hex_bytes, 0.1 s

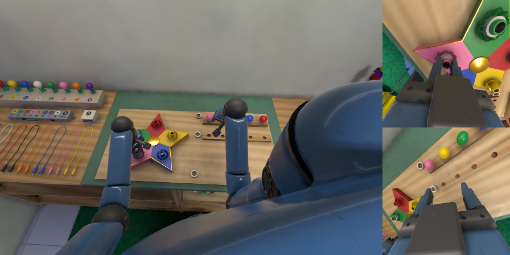R 143 656 477, -3 91 41, 90 20 -39, 72. L -260 760 376, -1 100 2, 58 -1 82, 25. Base. Camera 1619, 0 83 56, 100 0 0

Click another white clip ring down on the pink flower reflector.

8008008008008008003C8800800800800800800BBB800800800
